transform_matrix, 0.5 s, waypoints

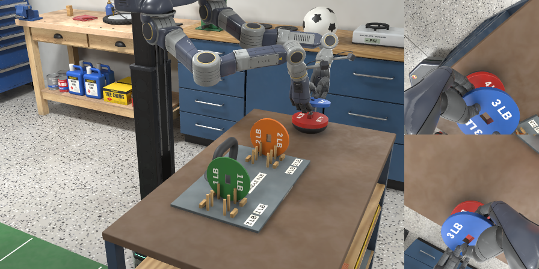R 621 -14 135, 14 87 -48, 3 -49 -87, 40, tips 15 21 124, 21 77 125, 6 77 123, -13 75 121, -27 78 109. L 615 61 107, -2 -90 -43, -1 -43 90, 13, tips 15 -32 124, 21 -61 125, 4 -60 126, -12 -62 122, -28 -57 109. Base. Camera 1057 -1612 729, -45 79 -41, 87 49 -2
right matrix: 0.990 0.032 0.136 0.621 -0.103 -0.490 0.866 -0.014 0.095 -0.871 -0.482 0.135; gripper: 0.040; thumb: 0.015 0.021 0.124; index: 0.021 0.077 0.125; middle: 0.006 0.077 0.123; ring: -0.013 0.075 0.121; little: -0.027 0.078 0.109
left matrix: 1.000 -0.010 -0.016 0.615 -0.019 -0.427 -0.904 0.061 0.002 0.904 -0.427 0.107; gripper: 0.013; thumb: 0.015 -0.032 0.124; index: 0.021 -0.061 0.125; middle: 0.004 -0.060 0.126; ring: -0.012 -0.062 0.122; little: -0.028 -0.057 0.109
base: 0.000 0.000 0.000

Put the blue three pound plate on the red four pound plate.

right matrix: 0.994 0.105 0.000 0.621 0.063 -0.600 0.797 -0.030 0.084 -0.793 -0.603 0.113; gripper: 0.032; index: 0.020 0.064 0.125; middle: 0.004 0.073 0.125; ring: -0.013 0.074 0.122; little: -0.028 0.073 0.109
left matrix: 1.000 -0.024 0.021 0.613 0.004 -0.548 -0.836 0.061 0.031 0.836 -0.548 0.097; gripper: 0.000; thumb: 0.015 -0.044 0.121; index: 0.020 -0.053 0.123; middle: 0.004 -0.055 0.123; ring: -0.012 -0.056 0.121; little: -0.028 -0.058 0.109
